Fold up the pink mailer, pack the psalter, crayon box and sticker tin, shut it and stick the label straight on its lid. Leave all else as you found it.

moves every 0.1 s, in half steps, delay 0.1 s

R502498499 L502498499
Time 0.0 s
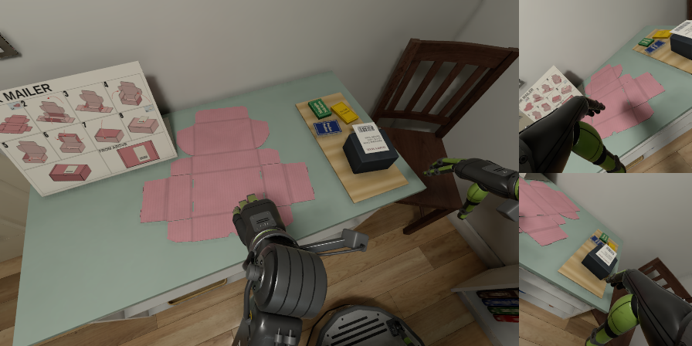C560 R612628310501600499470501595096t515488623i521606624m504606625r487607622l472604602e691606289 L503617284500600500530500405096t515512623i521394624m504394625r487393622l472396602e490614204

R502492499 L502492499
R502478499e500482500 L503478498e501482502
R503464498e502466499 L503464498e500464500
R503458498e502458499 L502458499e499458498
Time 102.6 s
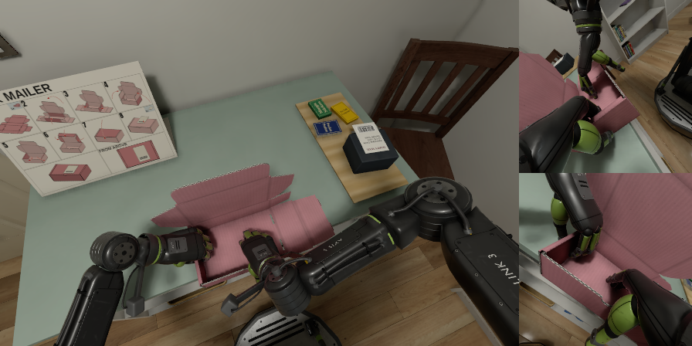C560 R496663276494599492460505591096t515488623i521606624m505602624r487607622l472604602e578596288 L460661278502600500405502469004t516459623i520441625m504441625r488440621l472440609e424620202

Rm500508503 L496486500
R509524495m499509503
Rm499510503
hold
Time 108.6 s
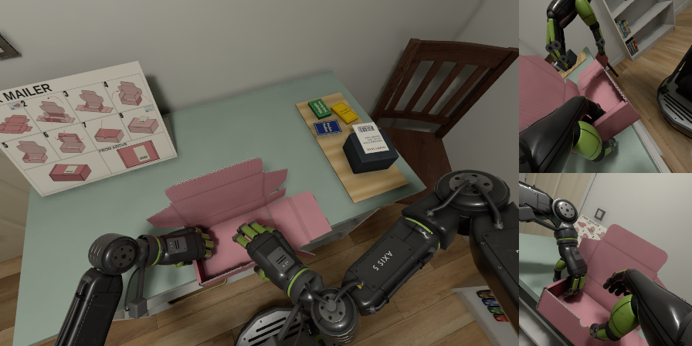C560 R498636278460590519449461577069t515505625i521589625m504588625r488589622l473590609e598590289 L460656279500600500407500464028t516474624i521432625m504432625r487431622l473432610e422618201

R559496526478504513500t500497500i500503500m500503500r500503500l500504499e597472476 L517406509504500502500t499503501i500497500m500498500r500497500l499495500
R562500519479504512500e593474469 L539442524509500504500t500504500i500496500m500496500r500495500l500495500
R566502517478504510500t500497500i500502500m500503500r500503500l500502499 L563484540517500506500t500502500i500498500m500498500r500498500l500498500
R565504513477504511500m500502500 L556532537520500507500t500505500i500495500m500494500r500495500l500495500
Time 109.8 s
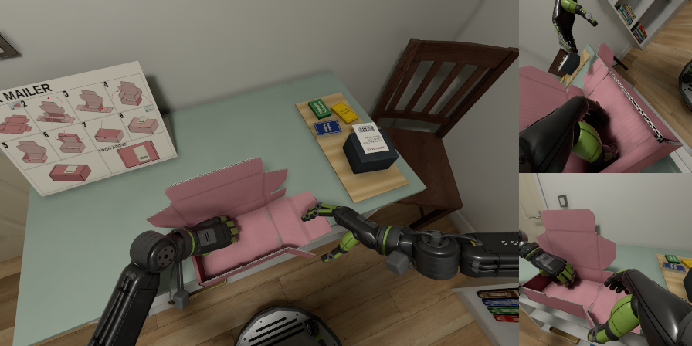C560 R536638286437576484465491593083t515498625i521596625m504596625r488596622l473597606e644575261 L473664289493598519407501464043t514483624i520427624m504424625r487423622l472422610e431624204

Li501496501
Rl499500500 Lt502499500
Li501495502
R497500502
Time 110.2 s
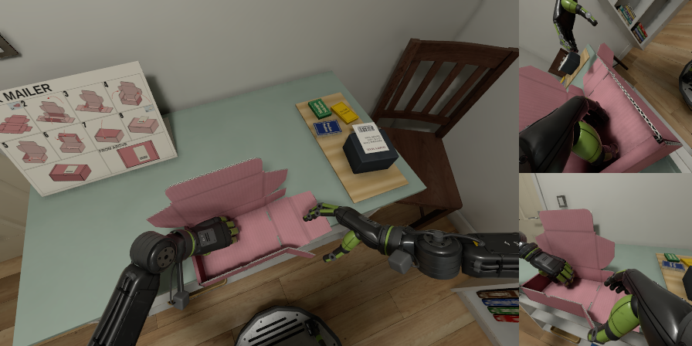C560 R536638286438576484464491593083t515498625i521596625m504596625r488596622l472596606e644575261 L473664289493598519407501464043t514483624i521426624m504424625r487423622l472422610e431624204

R495502503l500501500 Li501494502
R493502504
Li501492501
R498498501
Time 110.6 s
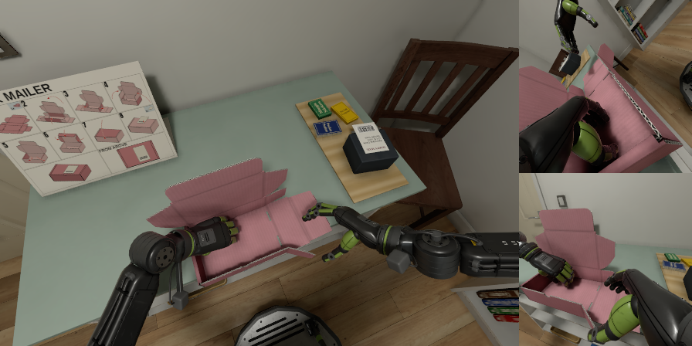C560 R535639286438576484464491593083t515498625i521596625m504596625r488596622l472597606e643576262 L473664289494598519407502464043t515483624i521427625m504424625r487423622l472422610e431624204

Lt501498500i501492501
Li501491501
hold
Re504512491
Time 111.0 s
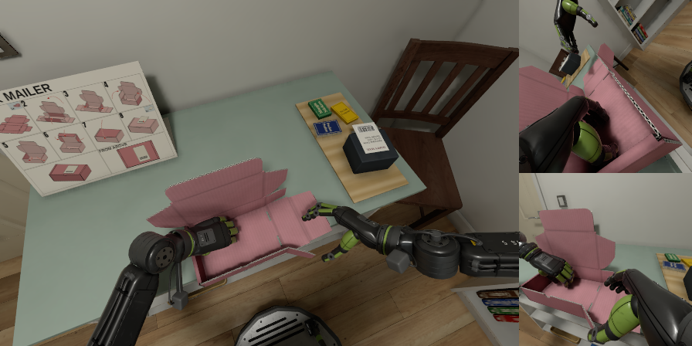C560 R535639286438576484464491593083t515498625i521596625m504596625r488596622l472597606e643576261 L472664289494598519407502464043t515482624i521426625m504424625r487423622l472422610e431624204

Re505522485 Li500491501
Re504520486 Li500491501
R498500501e507522484 Lt501500500i500490501
Re505520485
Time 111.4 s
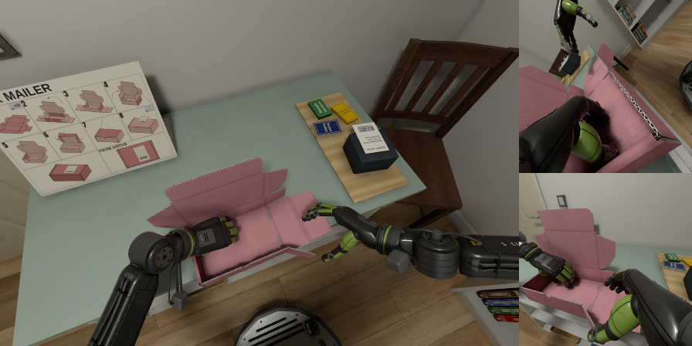C560 R535639286438576484464491593083t515498625i521596625m504596625r488596622l472597606e644580258 L472664289494598519407502464042t515482624i521425625m504424625r487423622l472422610e431624204

Re504520486
Re504520486 Lt502500501
Re504522484 Li501489502
Re503524482 Lt502501501
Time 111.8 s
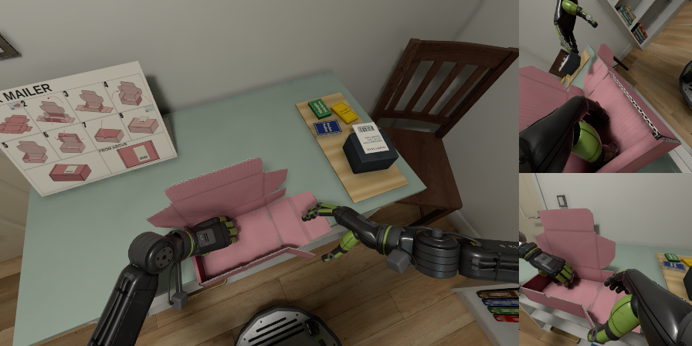C560 R535639286438576484464491593083t515498625i521596625m504596625r488596622l472597606e645583256 L472664289494598519407501464042t515482624i521425625m504424625r487423622l472422610e431624204

Re503524482
Re502528480
Re501530478
Re500532477 Li501488501
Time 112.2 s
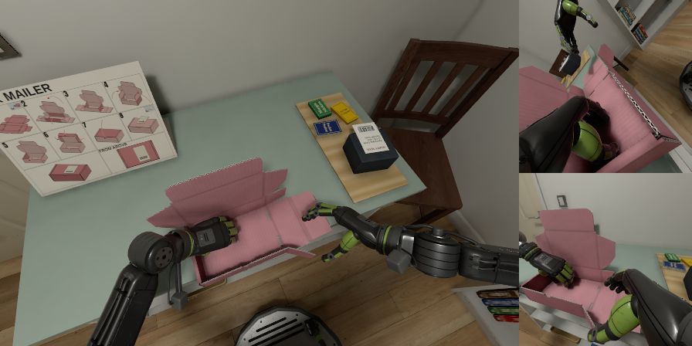C560 R535639286438576484464491593083t515498625i521596625m504596625r488596622l472597606e646591251 L472664289494598519407502464042t515482625i521426626m504424625r487423622l472422610e431624204

Re499534475 Lt502502500i501487500
Re497540471
Re494544469 Li500487500
Re492546466
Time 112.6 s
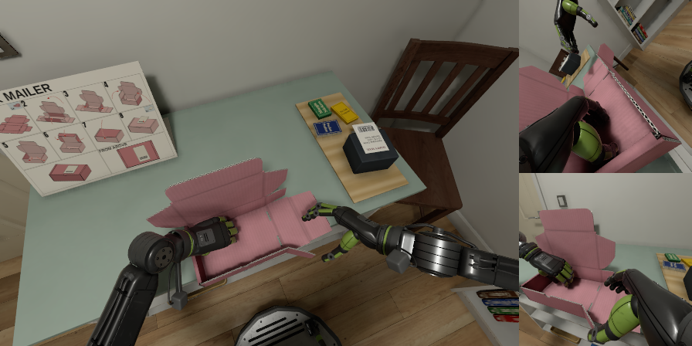C560 R535639286438576484464491593083t515498625i521596625m504596625r488596622l472597606e645599245 L472664289494598519407501464042t515481624i521425625m504424625r487423622l472422610e431624204

Re488550463 Lt502503500i500487501
Re480558458
Re474562455
Re467564452 Lt502503500
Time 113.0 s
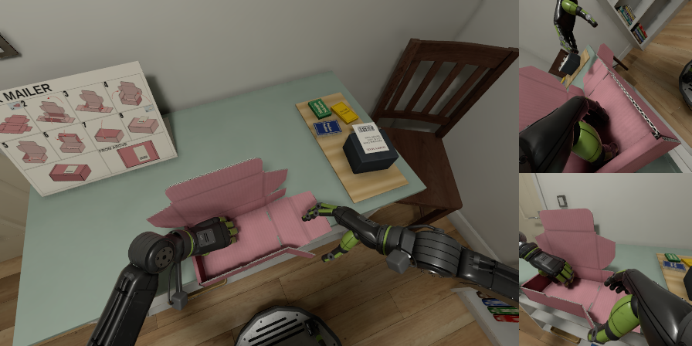C560 R535638286437576484464491593083t515498625i521596625m504596625r488596622l472597606e641611236 L472664289494598519407502464042t515482624i521425625m504424625r487423622l472422610e431624204

R499502503e459564450 Li501486501
Re453564451
Re465544467 Lt502504501
R498500501
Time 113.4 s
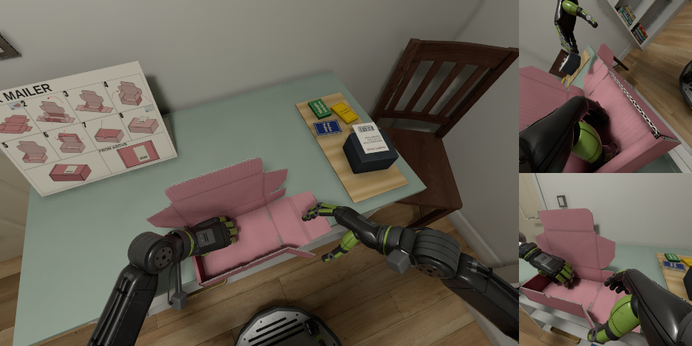C560 R535639286437576484464490593083t515498625i521596625m504596625r488596622l472597606e632624226 L472664289494598520407502464043t515482624i521425625m504424625r487423622l472422610e431624204

hold
hold
R491546496494496513500t500501500i500499500r500497500l500497501 Li501486501
R482586492487494526500t500507501i499496500m500498500r500496500
